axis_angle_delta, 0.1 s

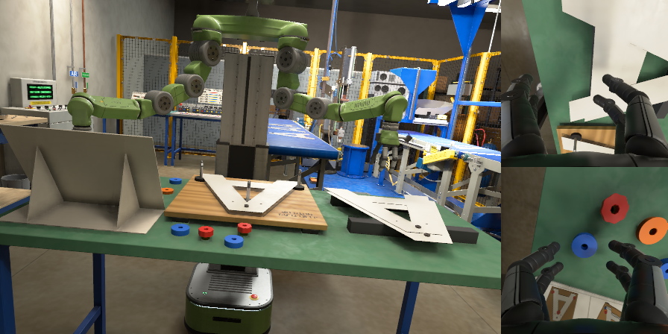R 482 -558 59, 0 0 -100, -42 91 0, 72, tips 18 -44 147, 18 44 147, -18 44 147, -18 -44 147. L 354 579 161, 0 0 -100, 100 -1 0, 102, tips 17 35 151, 18 -83 142, -18 -83 142, -18 23 147. Base. Camera 1656 54 402, -98 0 -21, -2 100 8

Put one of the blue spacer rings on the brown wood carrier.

right position: 0.0 0.0 -0.5; gripper: 6.0; thumb: 0.0 0.8 0.0; index: 0.0 -0.9 0.0; middle: 0.0 -0.9 0.0; ring: 0.0 0.9 0.0
left position: 0.0 0.0 0.0; gripper: 10.2; thumb: 0.0 0.0 0.0; index: 0.0 0.0 0.0; middle: 0.0 0.0 0.0; ring: 0.0 0.0 0.0
base: 0.0 0.0 0.0
